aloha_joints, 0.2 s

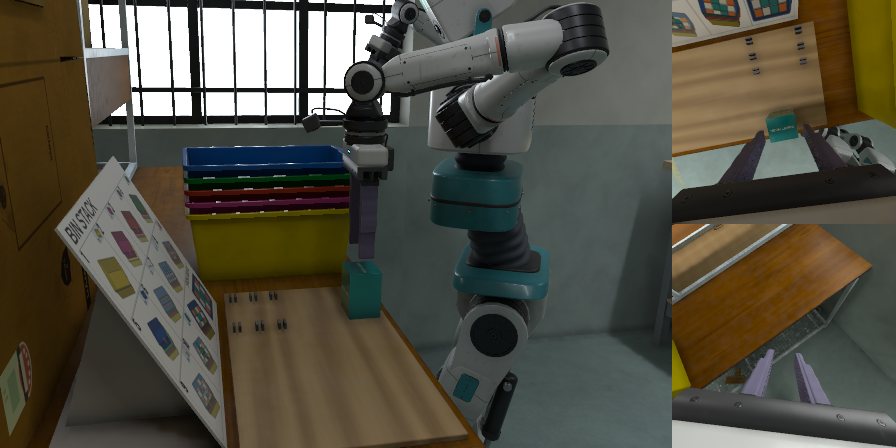R joints 145 73 -106 115 106 -94 57, 425 -328 1208, 44 9 -89, -20 -96 -20, 38. L joints 53 138 -60 128 -67 76 22, 172 508 1028, 0 0 -100, 46 -89 0, 70. Torso joints 387. Base. Camera -95 1447 1330, 30 -91 -27, -95 -32 2
[0.926, 2.408, -1.053, 2.240, -1.171, 1.324, 0.390, 0.55, 2.526, 1.278, -1.844, 2.005, 1.849, -1.633, 1.000, 0.30, 0.387, 0.000, 0.000, 0.000]

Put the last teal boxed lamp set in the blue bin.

[0.919, 2.413, -1.074, 2.241, -1.181, 1.302, 0.431, 0.55, 2.526, 1.278, -1.845, 2.004, 1.849, -1.633, 0.999, 0.30, 0.387, 0.000, 0.000, 0.000]
